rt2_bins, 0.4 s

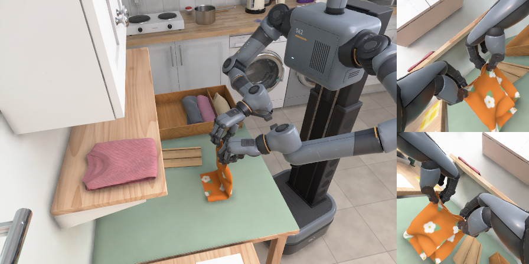R 552 42 1008, 43 3 -90, 90 1 43, 0, tips 18 42 121, 25 58 124, 6 58 123, -14 43 56. L 579 129 1007, 34 -26 -90, -75 51 -43, 0, tips 17 -41 122, 24 -57 124, 6 -56 123, -14 -43 56. Base. Camera 956 689 1699, -34 -69 -64, -88 47 -5

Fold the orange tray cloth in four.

0 104 136 99 128 120 128 255 128 128 128 128 128 128 128 128 128 128 128 128 103 136 100 122 121 128 255 128 128 128 128 128 128 128 128 128 128 128 128 128 128 128
